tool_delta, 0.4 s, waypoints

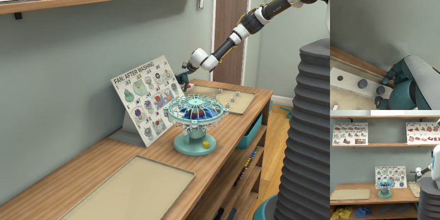R 80 588 1599, 0 100 0, -75 0 66, 16, tips 15 25 124, 16 68 125, 7 44 74, -10 41 66, -21 39 60. Base. Camera 627, -1 41 91, 100 2 0

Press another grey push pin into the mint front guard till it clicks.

R500500502500500500494t500504500i500496500m500500500r500500499l500500500 B500500500
